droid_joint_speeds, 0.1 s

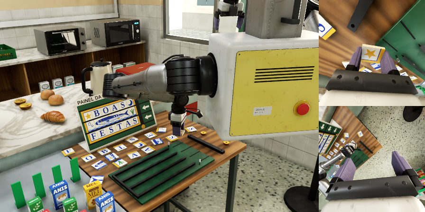R joints 113 23 -80 93 101 -104 72, 507 -60 544, 21 0 -98, 0 -100 0, 94. L joints 69 39 -101 104 67 -72 -47, 458 170 61, 0 0 -100, -89 46 0, 49. Torso joints 424. Base. Camera -724 388 697, 92 -10 -39, -12 -99 -2

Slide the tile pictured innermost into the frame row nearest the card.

[0.00, 0.00, 0.00, 0.00, 0.00, 0.00, 0.00, 0.00, -0.05, 0.23, -0.36, 0.55, -0.42, 0.21, -0.69, 0.57, 0.003, 0.000, 0.000, 0.00]
